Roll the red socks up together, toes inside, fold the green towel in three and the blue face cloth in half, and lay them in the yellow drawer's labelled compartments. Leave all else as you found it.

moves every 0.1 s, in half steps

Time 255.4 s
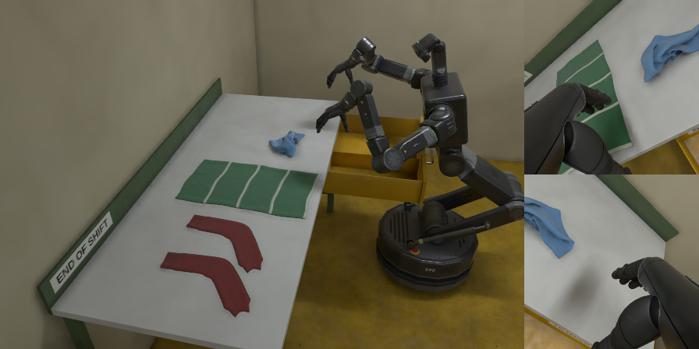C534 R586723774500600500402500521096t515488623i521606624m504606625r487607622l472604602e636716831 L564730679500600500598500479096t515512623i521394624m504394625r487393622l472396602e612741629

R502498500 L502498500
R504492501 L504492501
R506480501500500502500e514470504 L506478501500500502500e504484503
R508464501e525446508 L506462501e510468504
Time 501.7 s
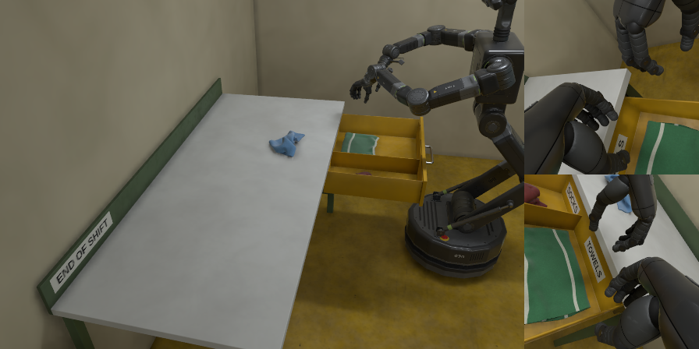C534 R639755828494600496415493449036t515521624i521572626m504572625r487573622l473575610e731698877 L618754801498600503545503411042t515482624i521425625m504424625r487424622l473422609e662717707

B509524489
B512529486
B514535484
B516541481
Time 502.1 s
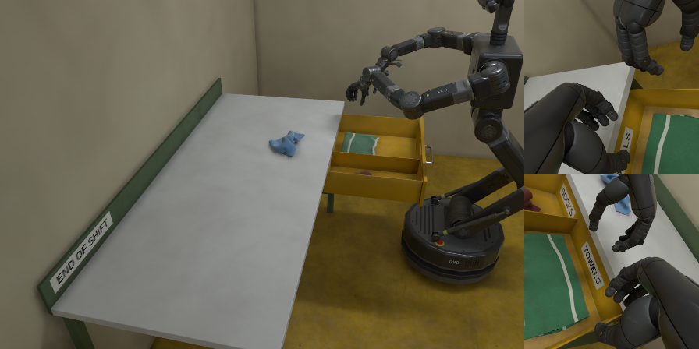C534 R634755821494600496412493452036t515521624i521572626m504572625r487573622l473575610e728698867 L612754795499600503541504409042t515482624i521425625m504424625r487424622l473422609e652717700

B518545479
B520550476
B521554475
B523558473
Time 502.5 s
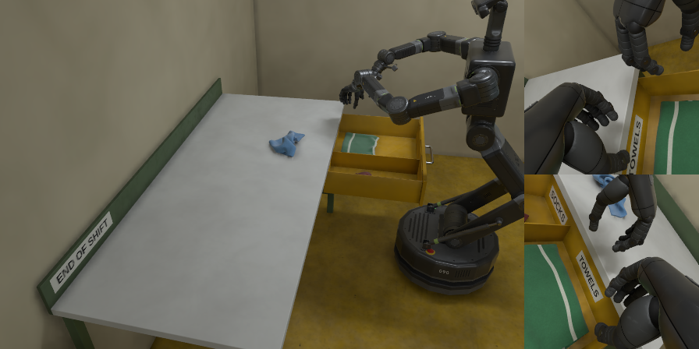C534 R625755810494600497409493459036t515521624i521572626m504572625r487573622l473575610e723698850 L602754786499600503535504406042t515482624i521425625m504424625r487424622l473422609e636717689

B525560472
B526563470
B527565469
B527566468
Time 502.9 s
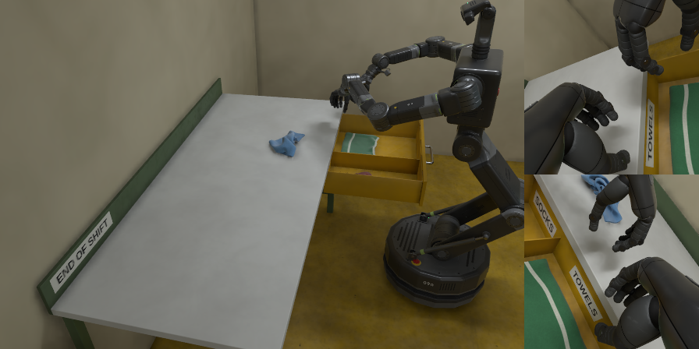C534 R613755798493600497406493467036t515521624i521572626m504572625r487573622l473575610e715698830 L588754776499600504526504403042t515482624i521425625m504424625r487424622l473422609e614717676

B528568468
B528568468
B528568468
B528568468
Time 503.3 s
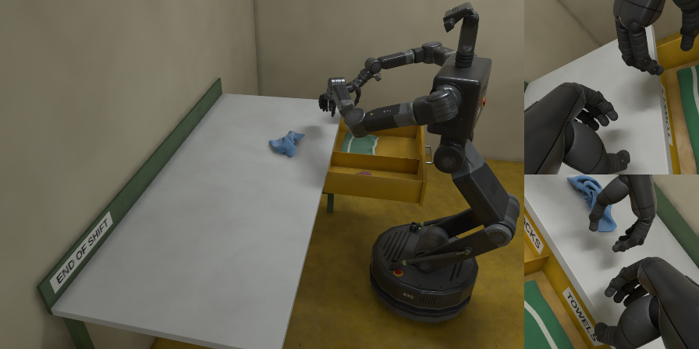C534 R600755786493600498403493476036t515521624i521572626m504572625r487573622l473575610e704698808 L572754767500600504516504401042t515482624i521425625m504424625r487424622l473422609e588717665

B528567468
B527565469
B525563470
B524560472
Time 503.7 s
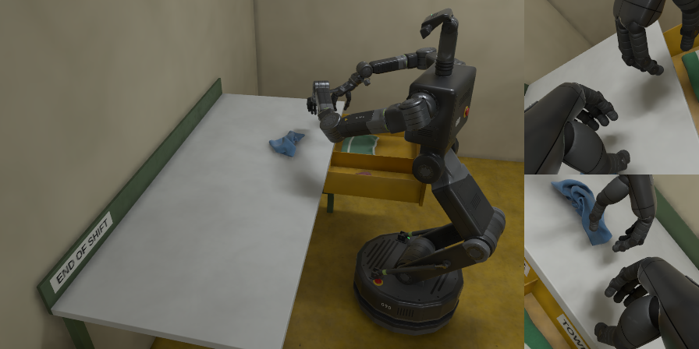C534 R586755777493600499401493485036t515521624i521572626m504572625r487573622l473575610e691698788 L556754760500600504507504400042t515482624i521425625m504424625r487424622l473422609e563717657

B523557474
B521552476
B519548477
B518543479
